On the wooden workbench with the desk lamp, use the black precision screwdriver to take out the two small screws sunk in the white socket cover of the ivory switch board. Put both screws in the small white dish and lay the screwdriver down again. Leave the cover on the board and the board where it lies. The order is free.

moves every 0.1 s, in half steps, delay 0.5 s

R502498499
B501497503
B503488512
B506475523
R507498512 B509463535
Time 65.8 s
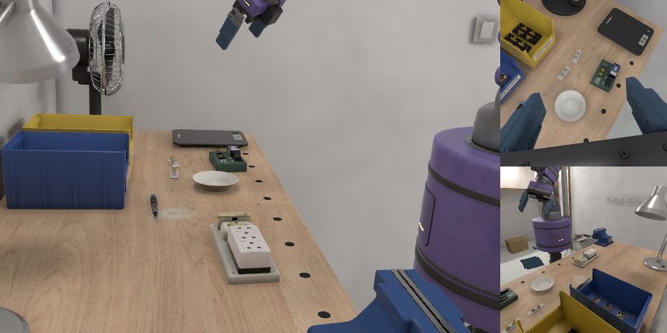C517 R496522558461573556564478573094e555437494

B512453544
B515446552
B516441557
B517439560
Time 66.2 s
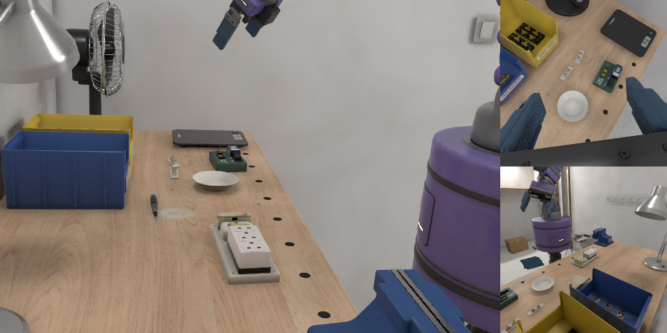C517 R493522557459573556562477575094e555437497

B518439560
B517441558
B515445554
B513452547
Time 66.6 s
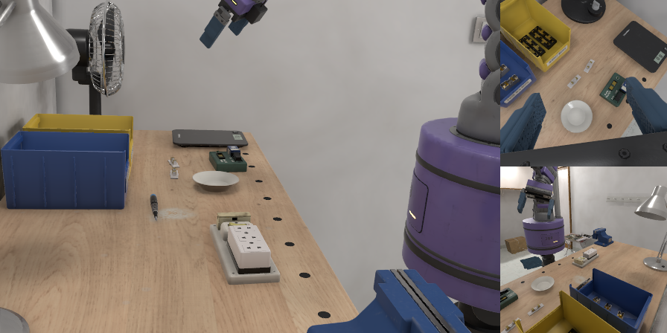C517 R483522562452573548550478584094e553437512

B511462537
B507473526
B504484515
hold
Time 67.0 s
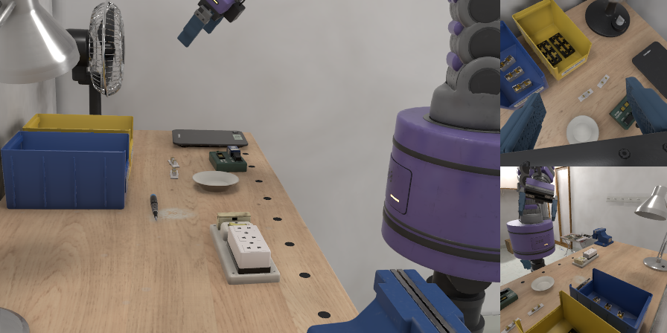C517 R470522564444573539535478591094e548437523

hold
hold
hold
hold
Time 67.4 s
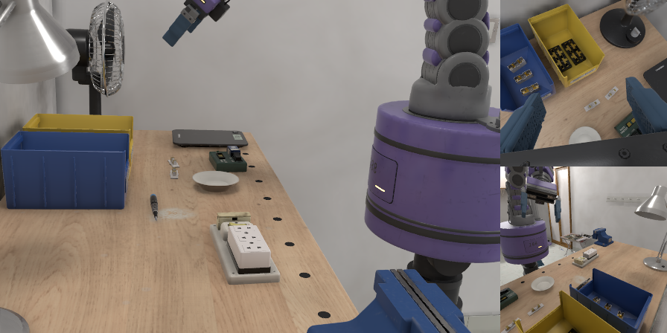C517 R463522563441573534527478594094e545437528

R500504502490508501460 B500500500
R500510496480518505460
R497518488465534508460
R495526484449548509460
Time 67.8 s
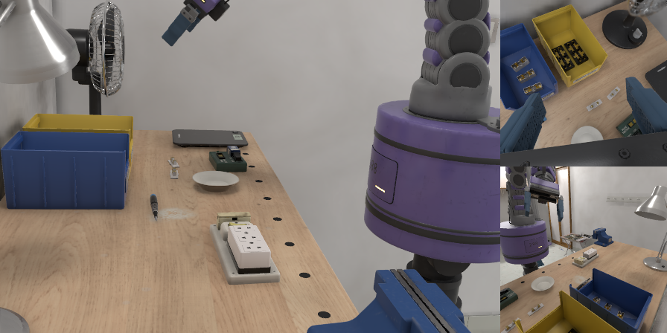C517 R464522561441573535527477594094e545437528

R493534480437562508465
R493540480431572508500
R493544478432576504500
R495542478434578502500
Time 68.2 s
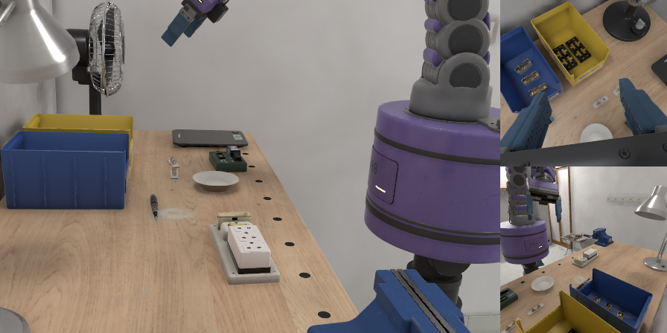C517 R463525561443576532540492591071e543438531

R493540476436582498500
R493540476440582495500
R495542476442584491500
R493538476445586489500
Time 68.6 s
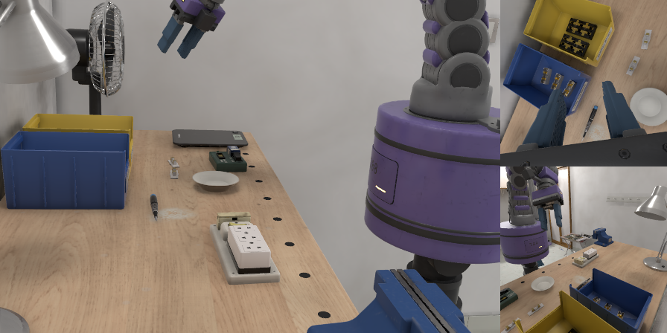C517 R461534556452586519578532553036e536440539

R493538476447586485500
R495542476451586481500
R495540478453588477500
R495538476455590473500
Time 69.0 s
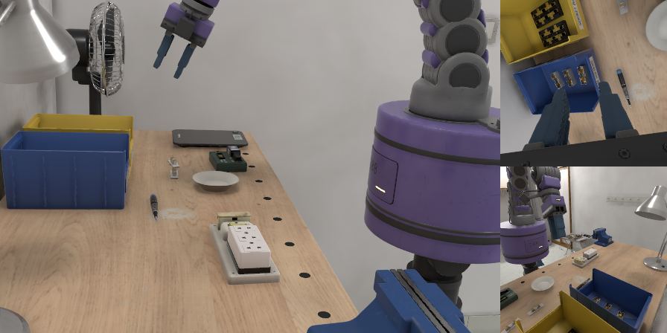C517 R459543550462593505591538481036e527445544

R493538476460590470500
R495538476462590466500
R495538478466590464500
R495538478468588460500
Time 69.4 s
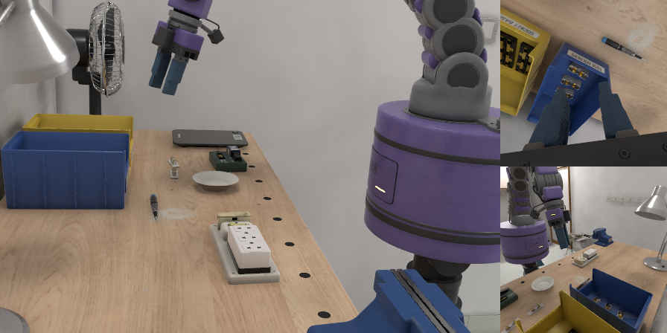C517 R458553545474596490559508420036e518452548

R495538476472588456500
R493538476477588453500
R495538476479588449500
R495538478481586447500
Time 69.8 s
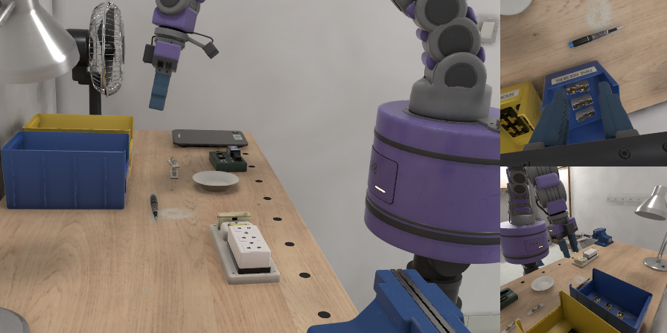C517 R456561540487596476493475403036e509462552

R495542482487574453500
R499544484490560459500
R499544486494540472500
R502542492497522484500
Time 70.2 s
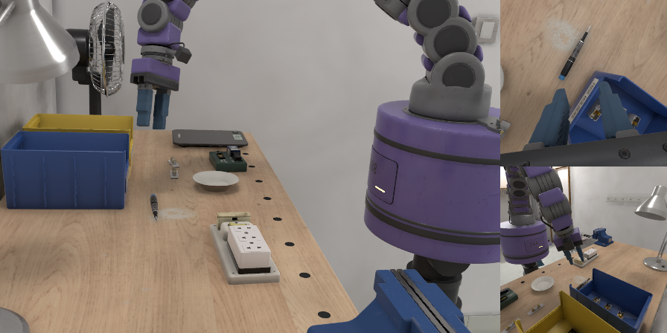C517 R454570535501593463428475436036e500474556

R502534498
R500518498500504500500
R502506498
hold
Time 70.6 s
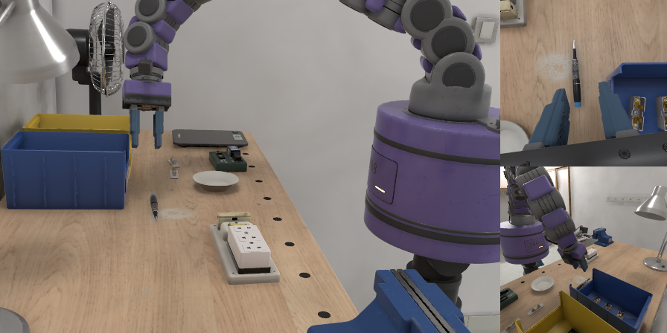C517 R453580531510588453403498476036e493488560

hold
hold
hold
hold
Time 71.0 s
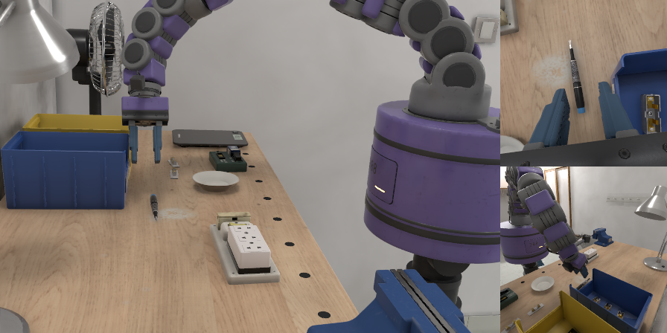C517 R453585531510587452402500480036e492492560

R502496498
R504494498
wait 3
R506516504500498500485
R509540511
R513562515
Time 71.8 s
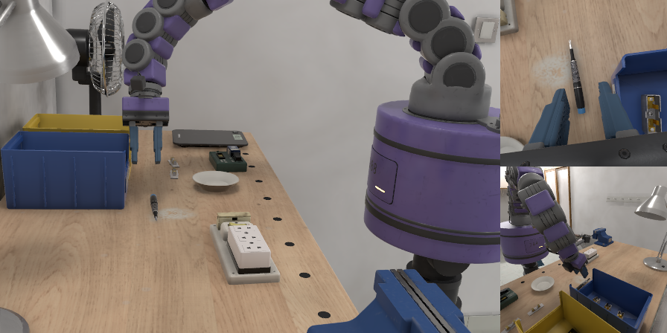C517 R453585531510587452402500480036e492492560

R515574517
R513568515
R508550508500498502500
R506532502
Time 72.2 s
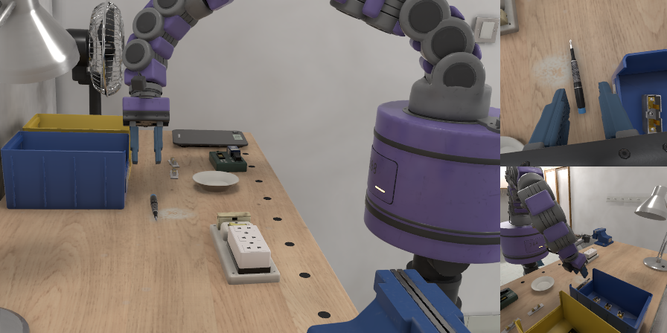C517 R453588531510587452402500479030e491495561

R504522500
hold
hold
hold
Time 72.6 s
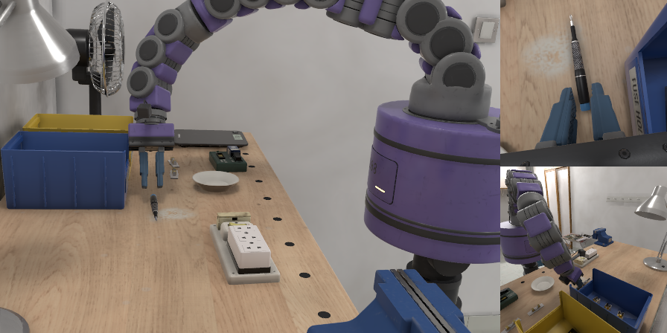C517 R455602535511587452402500479021e490506563

hold
R502496498502500500497
hold
hold
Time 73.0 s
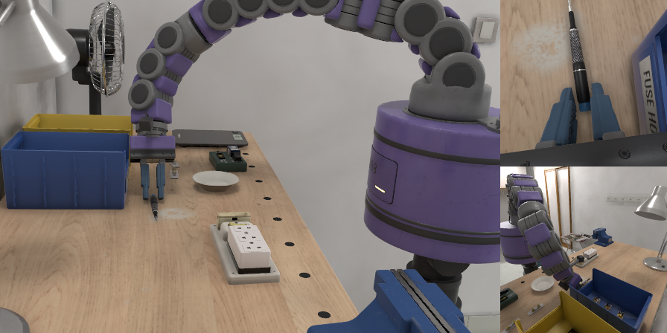C517 R456607535510587452402500478021e490508563

R502496500500500500497
hold
R502498500500500500497
R502498498
hold
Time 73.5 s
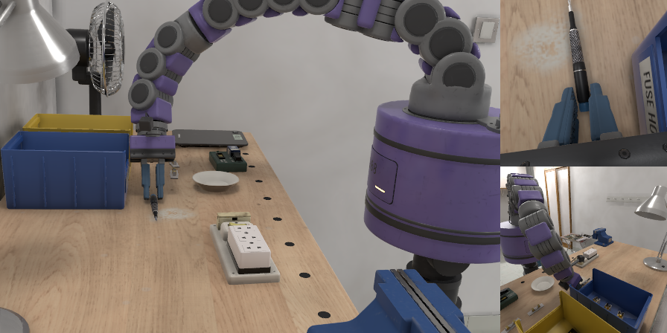C517 R456606535510587453402500478018e490508563

R502496498500500500496
R502496498500500500509
hold
hold
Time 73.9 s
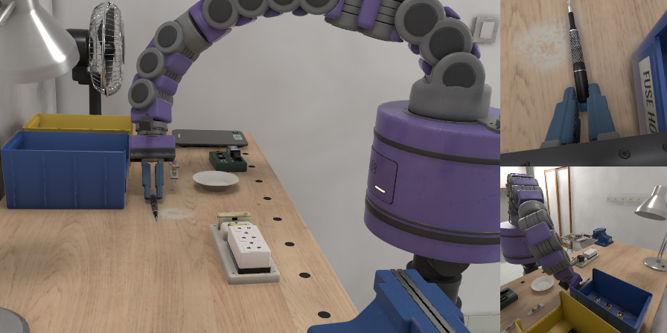C517 R456606535511587453402500479014e490508563

R502498500500500502509
hold
R502496500500500500509
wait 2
R502492498
R502486496
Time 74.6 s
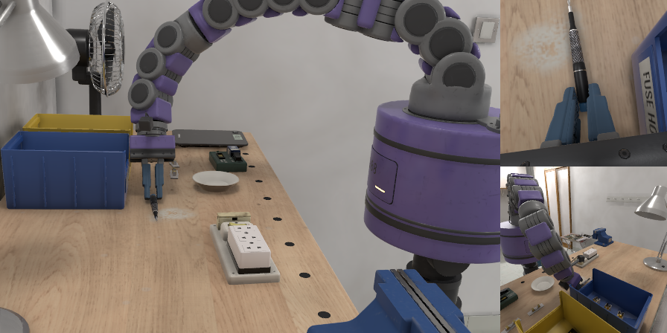C517 R456606535510587452402500478015e490508563

R502468494
R505452490500500500509
R507442482
R507440474
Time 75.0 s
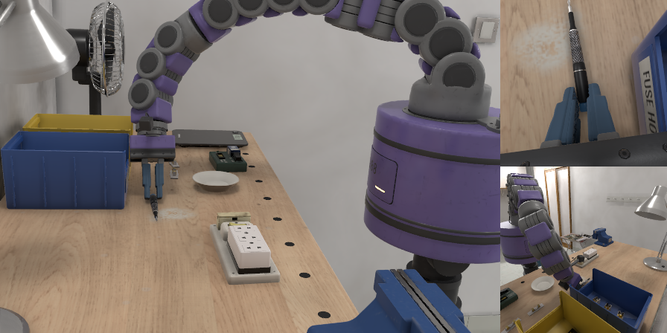C517 R456606535510587452402500478015e490508563

R508442470500500498509
R508448466
R508452464
R510458461
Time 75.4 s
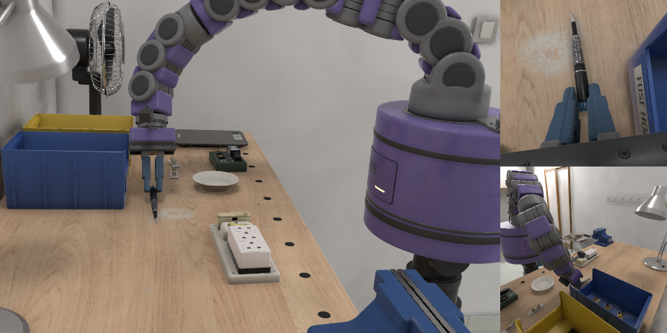C517 R456599533510587453402499479015e491500561

R512468461504500500500
R512474463512500503500
R508476464522500505500
R506480466528498508500
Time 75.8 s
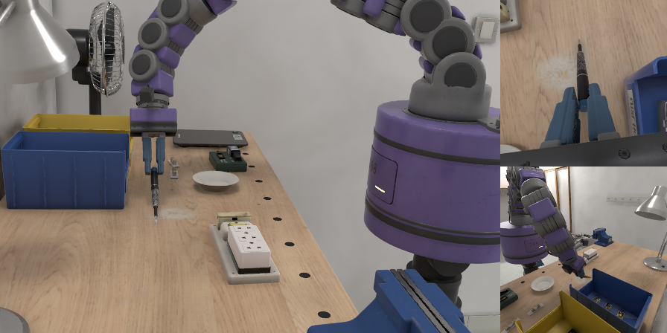C517 R457588527510588453402500479015e493490556

R510486469530498506500
R510488471530500508500
R508490470530500508500
R510492473528500506500
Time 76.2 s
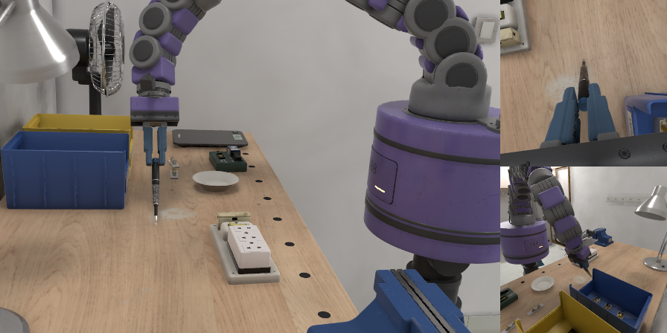C517 R459582519509590458402500479015e496482546

R507496476522500505500
R507498482516500503500
R505500484514500503500
R505502486514500503500
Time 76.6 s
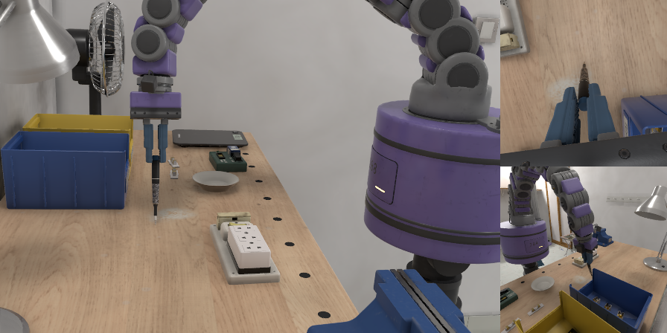C517 R461579512504598479402499479015e501476528

R504502492508500502500
hold
hold
hold
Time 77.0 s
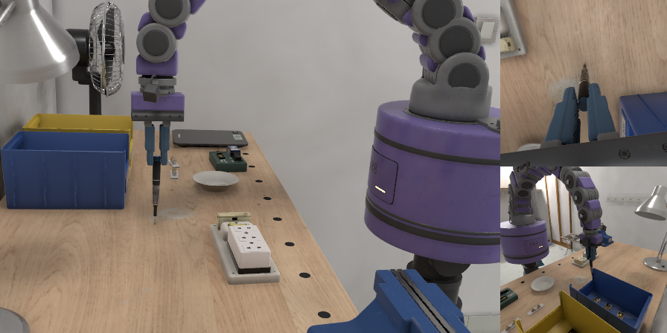C517 R462579508501600494402500479015e504476517

R502502500
R502508496
R502518496
R502528496e494534502
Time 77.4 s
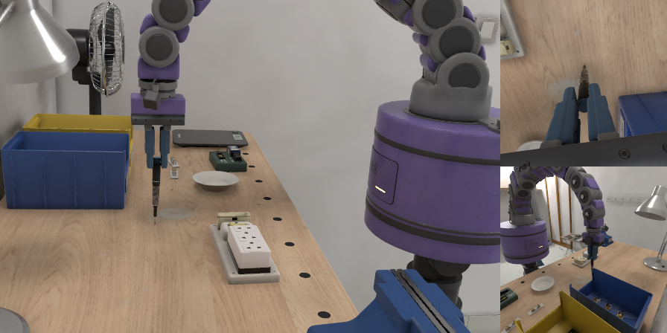C517 R462579506500600500402500479015e505476514

R502542498
R504554500
R502558500498500500509
R502550500
R506542502
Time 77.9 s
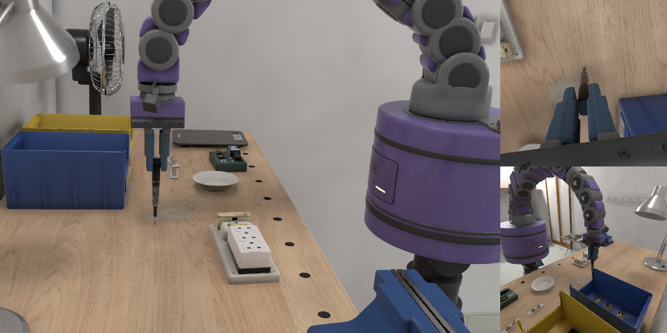C517 R462581505499600500402499479015e505479513

R500530502
R504510502500500500497
hold
R502504500500500500496
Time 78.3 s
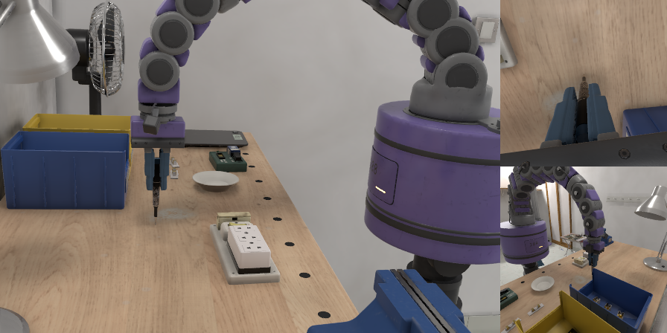C517 R462591504499600500402499479015e503487513

R502504500498500500509
hold
hold
R502504502500500500490
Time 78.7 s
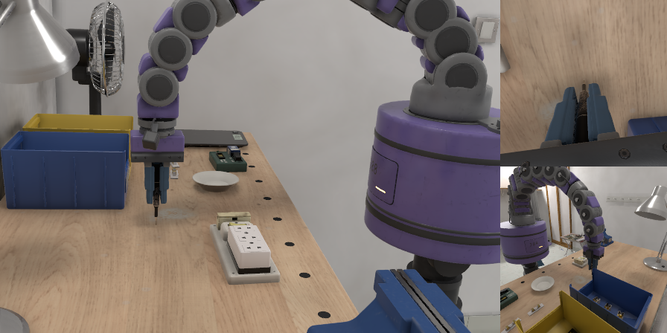C517 R462596504500600500402500479014e502490513

R502502500
R504490498500502498500
R508474494500506498500
R513446489498510500500
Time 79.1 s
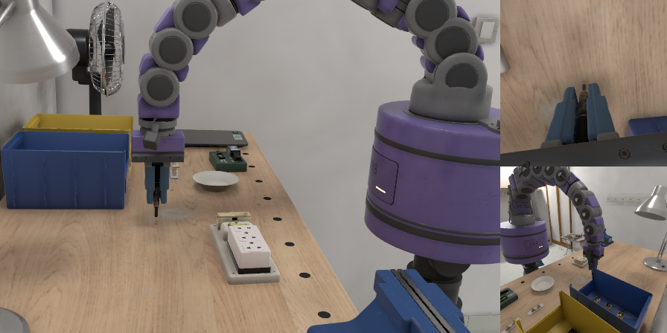C517 R462596504500600500402500479014e502490513

R521424483500512500500
R532416474500516500500
R546426463500520498500
R557446447502524498500
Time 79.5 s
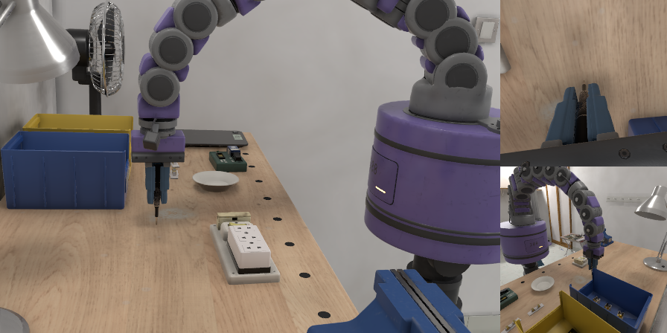C517 R462595504500600500402500480014e503488513

R568468436502526498500
R574486430500526498500
R576494428500526498500
R580500426500526498500
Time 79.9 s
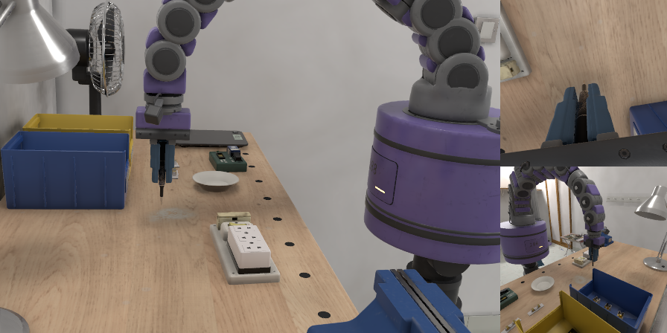C517 R468581499499600499400499491014e511474506

R582500425500528498500
R578498426500528500500
R572502432500528500500
R559506447500526500500
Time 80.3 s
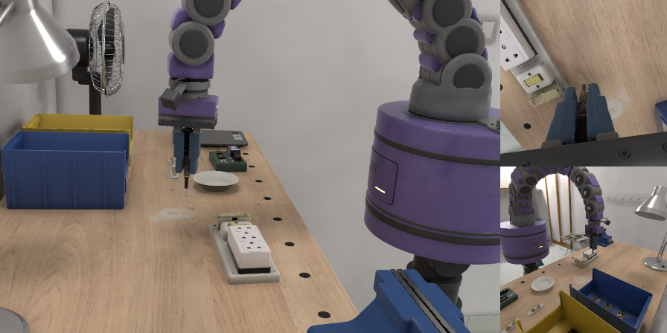C517 R481575485499600500400499510014e524469492

R544508462500522500500
R527506478498516498500
R515502489498510498500
R506500498
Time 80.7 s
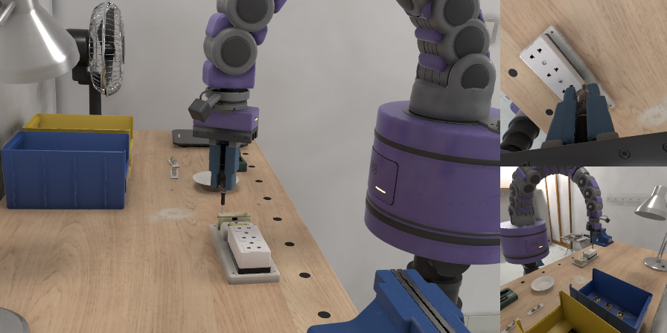C517 R498576468499600500405500530014e538469478

hold
hold
hold
hold
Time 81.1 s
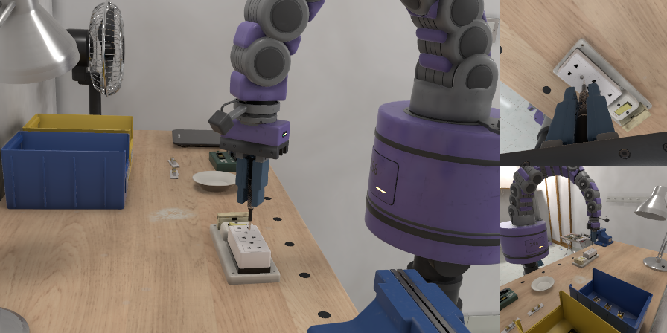C517 R506578460500600500410500544014e543470473

hold
R502496504
hold
R502496504
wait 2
R502506506
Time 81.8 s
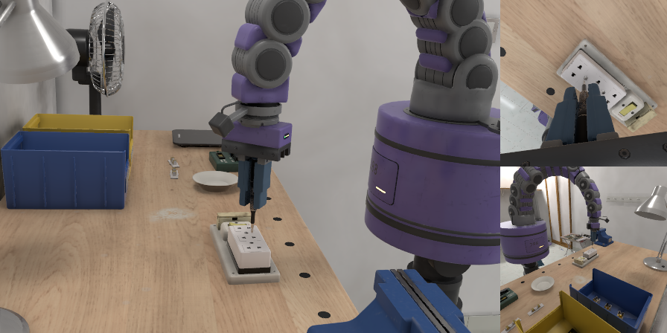C517 R506578460500600500410500544014e543470473

R502514508
R502518506
R504516502
R504508502
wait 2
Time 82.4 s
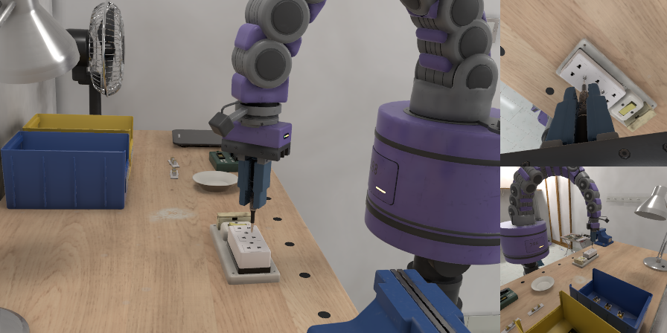C517 R506579461500600500410501544014e543472473

hold
R502498502
R502502502
R500506502
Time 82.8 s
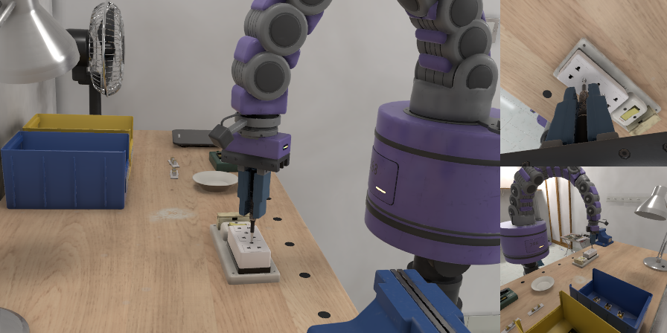C517 R507583461500600500410501544014e542473473

R500510502
hold
R502506502500500502500
hold
hold
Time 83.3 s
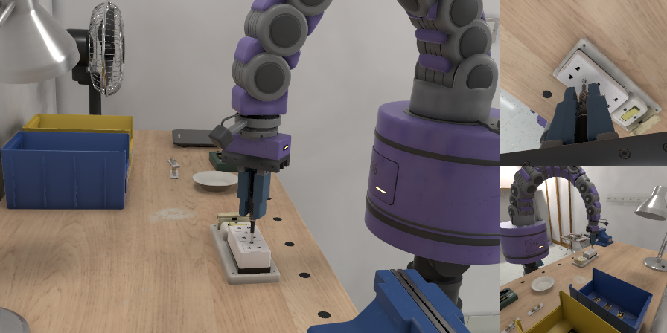C517 R507583461500600500410501544014e541474473

R500508502
R500510502500496500500
R502510502500480500500
R502510502500460500500
